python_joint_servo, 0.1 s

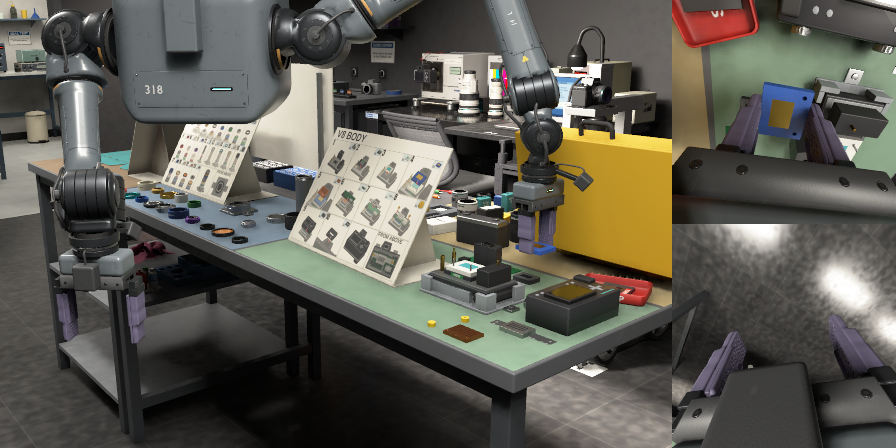R joints 25 -9 -30 83 15 -110 16, 511 -10 957, 0 0 -100, 0 -100 0, 94. L joints 8 125 -87 112 -11 13 -45, 69 657 980, 0 1 -100, 72 -69 0, 47. Torso joints 681. Base. Camera 1501 492 1393, -96 -15 -26, -15 99 -2
right.servo_j([0.438, -0.156, -0.524, 1.456, 0.265, -1.922, 0.288])
right.gripper.move(0.094)
left.servo_j([0.140, 2.174, -1.522, 1.946, -0.185, 0.221, -0.778])
left.gripper.move(0.047)
torso.move(0.681)
base.move(0.000, 0.000, 0.000)

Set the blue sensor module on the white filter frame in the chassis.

right.servo_j([0.437, -0.156, -0.524, 1.457, 0.265, -1.922, 0.288])
left.servo_j([0.144, 2.279, -1.490, 2.115, -0.207, 0.168, -0.747])
left.gripper.move(0.037)
